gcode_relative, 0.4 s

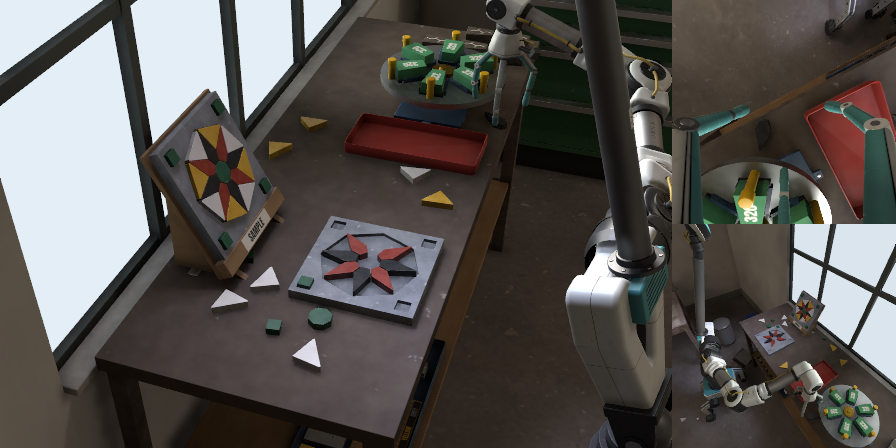R 580 -660 891, -1 0 -100, 72 70 0, 132, tips 0 -66 199, 66 37 200, -65 38 200. Base. Camera -59 1149 1974, 42 -67 -61, -85 -52 -1

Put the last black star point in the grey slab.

G91 G1 X0.5 Y-23.8 Z-15.6 A0.4 B0.1 C26.0 S95.4
M100 (thumb) 0.0 18.5 -0.1
M100 (index) -14.2 -8.2 -0.3
M100 (middle) 14.2 -8.2 -0.3
